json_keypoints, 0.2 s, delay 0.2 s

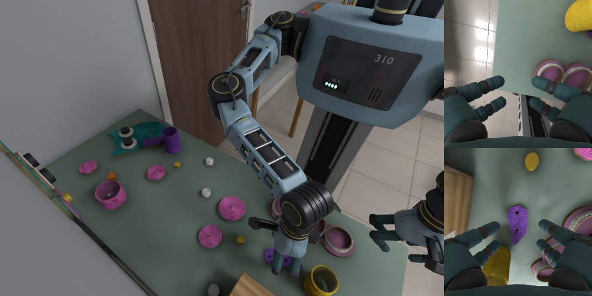R 480 35 47, 0 0 -100, -92 -40 0, 56, tips 19 -33 118, 19 39 124, -19 39 124, -19 -37 122. L 348 233 101, 0 0 -100, 23 -97 0, 35, tips 18 26 110, 19 -26 110, -19 -25 110, -19 26 110. Base. Camera 729 43 618, -56 -42 -72, -60 80 -1
{"right": {"points": [479.9, 35.9, 167.1, 515.2, 50.6, 47.1, 445.4, 20.2, 47.0], "thumb": [18.5, -33.3, 118.3], "index": [18.6, 39.1, 124.4], "middle": [-18.6, 39.2, 124.4], "ring": [-18.6, -37.4, 122.5]}, "left": {"points": [347.9, 232.5, 221.2, 354.1, 205.8, 101.2, 341.5, 259.4, 101.2], "thumb": [18.4, 25.7, 110.3], "index": [18.6, -25.6, 109.9], "middle": [-18.6, -25.4, 110.1], "ring": [-18.6, 25.6, 109.9]}, "base": [0.0, 0.0, 0.000]}

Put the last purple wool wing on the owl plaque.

{"right": {"points": [480.3, 35.5, 161.9, 509.8, 47.6, 41.9, 451.8, 22.4, 41.8], "thumb": [18.5, -28.3, 113.3], "index": [18.6, 31.4, 117.3], "middle": [-18.6, 31.4, 117.3], "ring": [-18.6, -29.2, 115.3]}, "left": {"points": [348.0, 232.3, 221.2, 354.1, 206.1, 101.1, 341.6, 259.0, 101.2], "thumb": [18.4, 25.4, 110.0], "index": [18.6, -26.1, 109.8], "middle": [-18.6, -25.7, 110.3], "ring": [-18.6, 25.3, 109.6]}, "base": [-0.1, 0.1, 0.000]}
